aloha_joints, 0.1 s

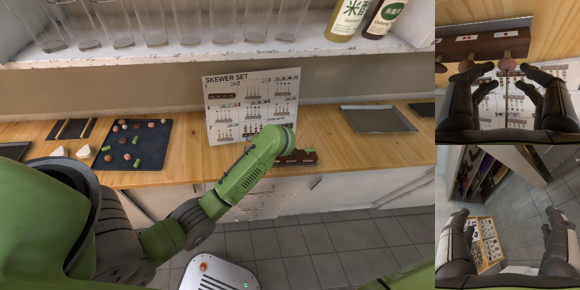R joints 47 -24 68 74 88 125 -8, 215 -616 100, -44 -61 -66, -1 74 -67, 126, tips 18 -74 147, 18 74 147, -18 74 147, -18 -74 147. L joints -32 -8 61 68 117 116 89, 572 11 88, 56 13 -82, -23 97 0, 43, tips 18 29 147, 18 -30 147, -18 -24 146, -18 24 145. Torso joints 669. Base. Head 19 52. Camera 103 23 659, 58 20 -79, 33 -94 0
[-0.557, -0.133, 1.065, 1.183, 2.044, 2.027, 1.548, 0.34, 0.018, 0.029, 0.147, 0.018, -0.030, 0.147, -0.018, -0.024, 0.146, -0.018, 0.024, 0.145, 0.826, -0.421, 1.186, 1.296, 1.530, 2.179, -0.145, 1.00, 0.018, -0.074, 0.147, 0.018, 0.074, 0.147, -0.018, 0.074, 0.147, -0.018, -0.074, 0.147, 0.669, 0.000, 0.000, 0.000, 0.340, 0.912]

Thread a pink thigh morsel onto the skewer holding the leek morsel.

[-0.560, -0.142, 1.070, 1.189, 2.040, 2.033, 1.547, 0.33, 0.018, 0.030, 0.147, 0.018, -0.029, 0.146, -0.018, -0.028, 0.146, -0.018, 0.028, 0.146, 0.826, -0.421, 1.186, 1.296, 1.531, 2.179, -0.145, 1.00, 0.018, -0.074, 0.147, 0.018, 0.074, 0.147, -0.018, 0.074, 0.147, -0.018, -0.074, 0.147, 0.669, 0.000, 0.000, 0.000, 0.342, 0.912]
